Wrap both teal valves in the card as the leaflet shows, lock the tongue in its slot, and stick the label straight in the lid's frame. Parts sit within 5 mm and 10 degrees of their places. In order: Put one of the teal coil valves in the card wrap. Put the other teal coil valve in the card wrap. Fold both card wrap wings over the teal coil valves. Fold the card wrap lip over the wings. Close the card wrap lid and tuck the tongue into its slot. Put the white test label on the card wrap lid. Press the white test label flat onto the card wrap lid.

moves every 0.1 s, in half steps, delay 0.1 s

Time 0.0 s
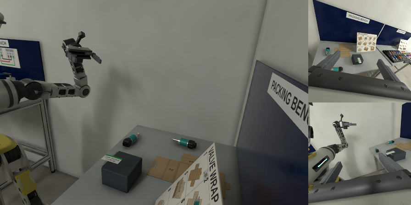C520 R377558354544510589589507456110e307607307 L428528464567528431430492429110e392581525

hold
B500500503
B501500510
B502500519
B503500529
L500500502 B504500538
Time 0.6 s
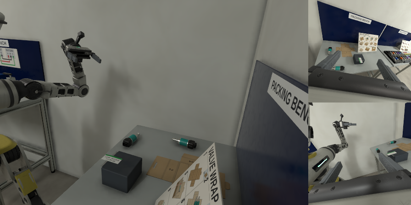C520 R380558357540510591591507459110e310607307 L427528468570528434433492426110e389581527

B505500547
R502500502 B506500555
B507501561
L500500502 B507501567
B508500572
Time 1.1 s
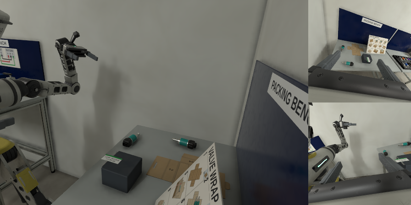C520 R395558370521510597597507478110e335607307 L418528488581528449449492414110e371581538

B508500576
B508501578
B509501580
B509501580
B508500579
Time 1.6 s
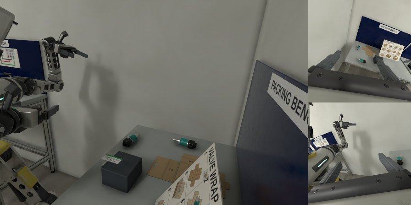C520 R411558394491510599599507508110e371607316 L398528514593528475476492403110e340581547

B508500577
B508501573
B507501568
B507500563
B506500557
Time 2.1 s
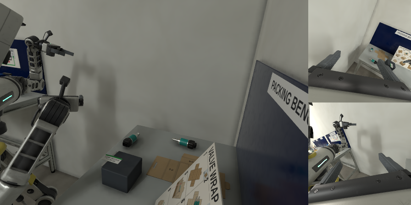C520 R418558420464510593593507535110e403607334 L373528532596528502504492400110e307581547

B505500549
B504500540
L500500498 B504500532
L502500498 B503500523
R500500498 B501500513
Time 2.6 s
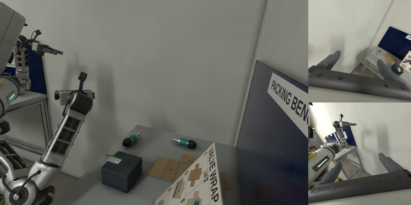C520 R420558436449510586586507550110e421607351 L357528539594528518521492403110e286581542

L502500500 B501500502
R500500498 B505500492
B512500481
B519500470
L504500500 B525499459
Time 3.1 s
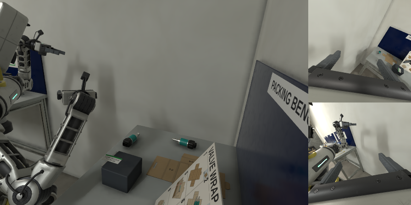C520 R423558434452510587588507547110e421607350 L363528539595528515518492402110e290581544

R502500498 L504500498 B531499450
B537498442
B541498435
B544497429
R500500498 B546497425
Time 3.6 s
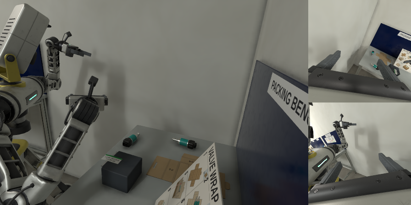C520 R442558420472510595596507528110e422607339 L407528536596528494496492400110e332581556

B548496423
B548496422
B548497423
R498500500 B546497426
L500500500 B543497430
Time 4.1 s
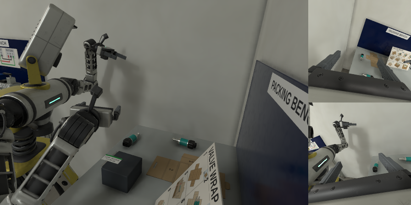C520 R464558393504510599600507496110e419607321 L467528513589528464465492407110e408581555

B540497435
B536498442
B531499450
L498500502 B525499460
B518499470
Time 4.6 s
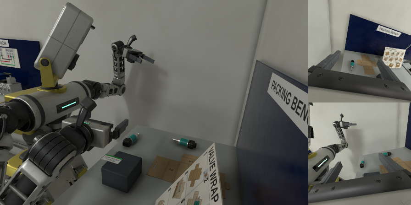C520 R472558371524510596597507475110e413607311 L501528489580528446446492416110e452581542

R500500502 B511500481
L496498503 B505500492
hold
L498500502
hold
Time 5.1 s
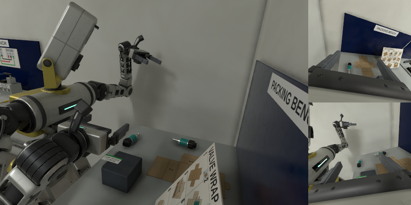C520 R473558368527510596596507472110e412607309 L505528484578528444443492418110e459581539

hold
hold
L498510498502504500500
L495522493506510501495
L491536489510516501500
L488548484514522502493
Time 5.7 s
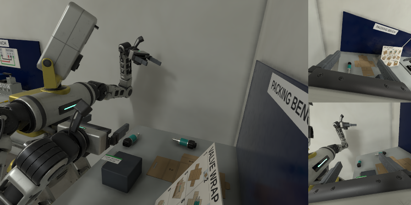C520 R473558368527510596596507472110e412607309 L504530484576529442441494420108e459583538

L486560482516528502500
L486566480518532502496
L484570480520532504500
L484570482520532504496
L484570482518532502500
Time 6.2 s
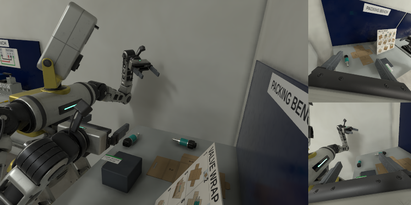C520 R473558368527510596596507472110e412607309 L500549478556542428420504440093e456595535

L484570482518532502495
L482570484520532504500e483524494
L482570484520532504496
L484570484520532502500
L484568484520532502496e480512500
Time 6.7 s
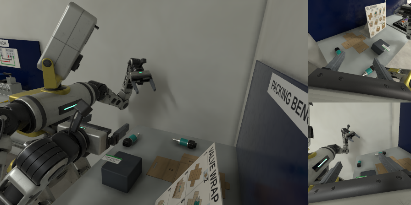C520 R473558368527510596596507472110e412607309 L496566474534555424407510466084e453602532

L484568484518532504500e473502505
L482570486518532504496e471494511
L483570488520532502500e476494511
L483568488520530502495e487492509
L484568486520530502500e486480514
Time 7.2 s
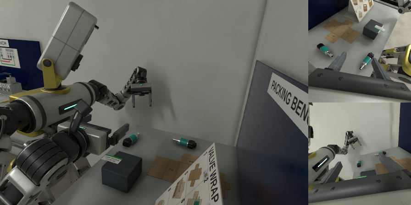C520 R473558368527510596596507472110e412607309 L491587470507570429401511501071e446602534

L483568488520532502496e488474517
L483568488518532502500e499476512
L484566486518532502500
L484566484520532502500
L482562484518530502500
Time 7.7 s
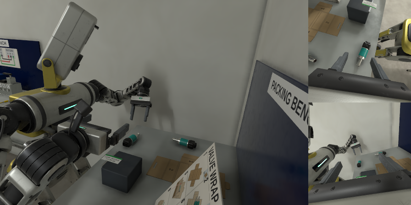C520 R473558368527510596596507472110e412607309 L487604466487580442405506529067e446597537

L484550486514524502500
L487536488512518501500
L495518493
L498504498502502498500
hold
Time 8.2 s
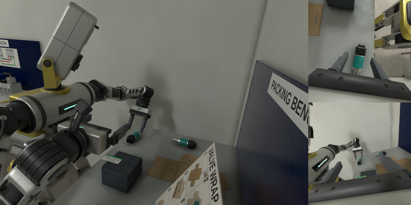C520 R473558368527510596596507472110e412607309 L483616463475587456412499548067e451590539

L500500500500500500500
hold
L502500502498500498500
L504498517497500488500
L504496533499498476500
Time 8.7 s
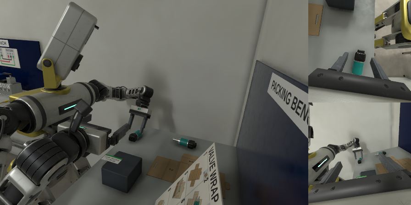C520 R473558368527510596596507472110e412607309 L483616463476587456413501548067e451590538

L505496543498496468500e429552487
L506498547498496466500e419536490
L507498545498498469500e426516493
L504498535499498476500e440506495
L502498518e468502498
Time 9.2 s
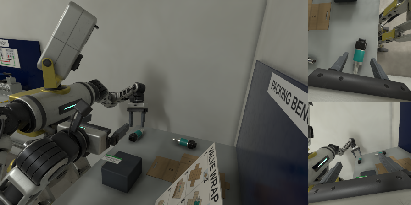C520 R473558368527510596596507472110e412607309 L485615474502588453415526546067e432601536

L501500506500500496500
hold
hold
L501518488500500500497
L505534478
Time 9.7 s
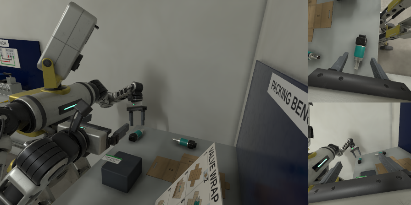C520 R473558368527510596596507472110e412607309 L485615476508588453417531545067e428602535

L505542476500500500493
L503542478500500500488
L502536480
L502528484
L503516490
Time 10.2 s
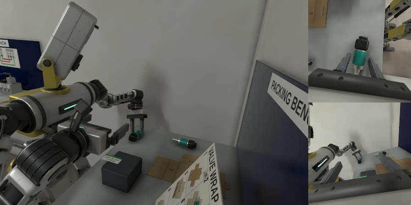C520 R473558368527510596596507472110e412607309 L486626470507588453417531546052e427603535

L500506498
L500504498
L500504498500500500473
hold
hold
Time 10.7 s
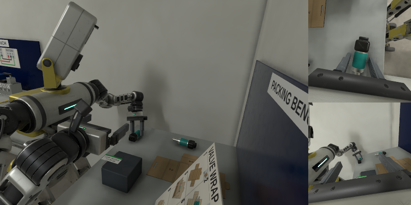C520 R473558368527510596596507472110e412607309 L486627469507589454416530546050e428602535

hold
hold
hold
L502476496494500499500
L507452489488498499500
L523444462478498499500
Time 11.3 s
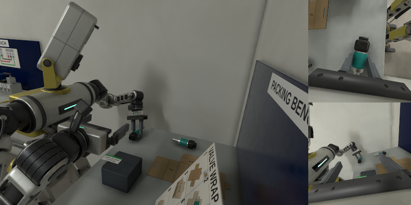C520 R473558368527510596596507472110e412607309 L487624469507587451417532545038e428603535

L540452432468498500500e556494505
L555468414464496500500
L561482409468496498500
L560490417478496499500
L559494427488496499500e590442505
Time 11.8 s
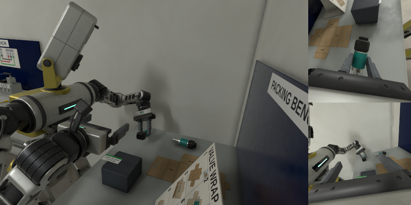C520 R473558368527510596596507472110e412607309 L501615447509570429415543532038e449598535

L554496438
L546498455502496500500
L540498465506494501500e558506471
L538498466506496501500e550546454
L539498460508498501500e554564434
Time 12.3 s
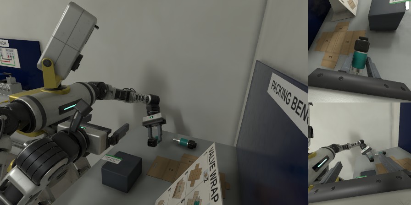C520 R473558368527510596596507472110e412607309 L512614435511571431414542530038e465590533

L557498446512496499500e571562410
L573498430514494500500e585542391
L579498425516494502500
L579496425518496500500
L579496427516496500500
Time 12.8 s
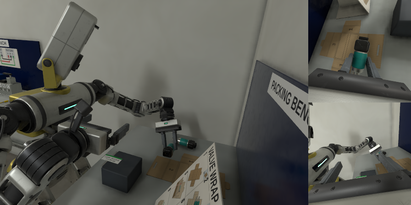C520 R473558368527510596596507472110e412607309 L530614418512580441413537532038e485603507

L579498429516494500500
L574498434514494500500
L563498443512496499500
L540498465508496499500
L522498483
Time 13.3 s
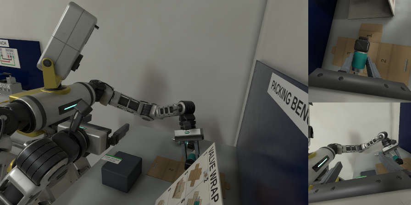C520 R473558368527510596596507472110e412607309 L548614400513588454411531534038e500595480

L513500491500498500500
L511500493
L506498497
hold
L500500500500500500500
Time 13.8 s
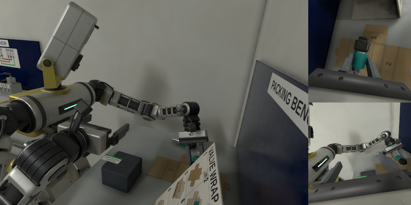C520 R473558368527510596596507472110e412607309 L551614398514588455411531533038e502593475

L500500500
L500502500
L500516500
L500534500
L500542500
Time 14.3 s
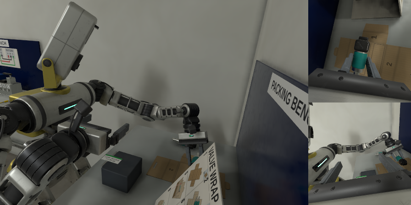C520 R473558368527510596596507472110e412607309 L551617398514588455411531533038e501593475

L498540500
L498530500
L500520500e494514497
L500516500
L500514500500500500510
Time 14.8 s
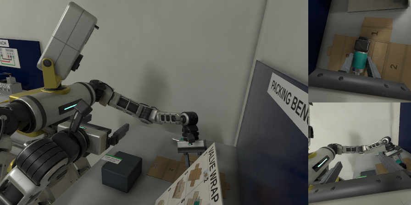C520 R473558368527510596596507472110e412607309 L551625398514588455411531533038e499598476

L500508500
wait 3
L498504500
hold
hold
L495484511
L491464523
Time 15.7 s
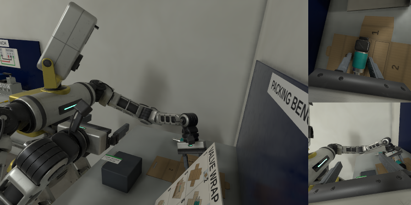C520 R473558368527510596596507472110e412607309 L551626398514588455411531533048e499598476

L492452533500494500500
L491454543498486502503
L490466551495476505500
L489482557493468507505
L491488559493464507500
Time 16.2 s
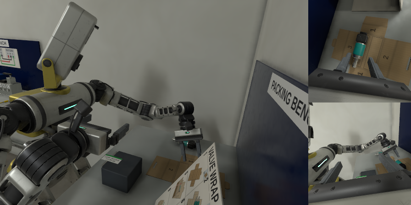C520 R473558368527510596596507472110e412607309 L548616409518587455406529519053e498597488

L491488559493462507500
L491488559493462507500e476512546
L491490559493462507504
L491490559493464507500
L491488561493464507500
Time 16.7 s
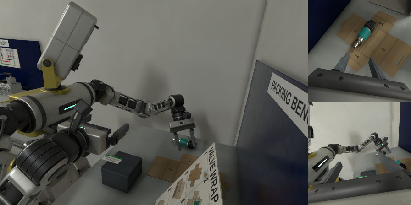C520 R473558368527510596596507472110e412607309 L546613424528586457404524486057e493599499

L491488561493462507500
L491490559495462507504
L491490559495464507500
L489490561493464507500
L489490561493464507500
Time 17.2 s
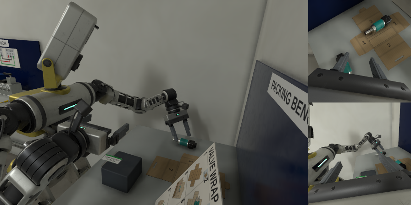C520 R473558368527510596596507472110e412607309 L543609442537585463415515449061e484597514

L491490559493462507504
L494496554493462507500
L499504546493464507500
L506516533493464507500
L512526520495464507500e495516495
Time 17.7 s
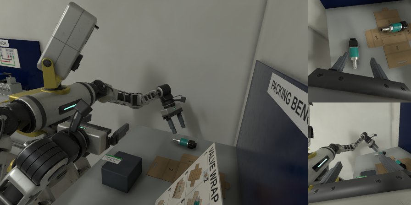C520 R473558368527510596596507472110e412607309 L542608457543586471438505422065e477595522

L515530508495468505500
L514530500496474503500
L508520499498486502500
hold
hold
